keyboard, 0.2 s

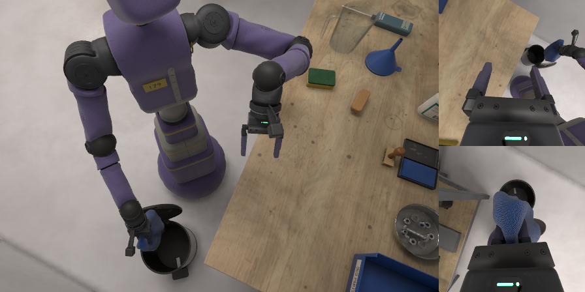R -275 997 30, 8 87 -48, -99 0 -15, 16. L 91 595 218, -4 74 -67, -100 0 7, 68. Camera 1723, -1 93 36, 100 1 0

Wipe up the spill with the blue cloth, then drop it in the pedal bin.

R> f13 x8 L> f12
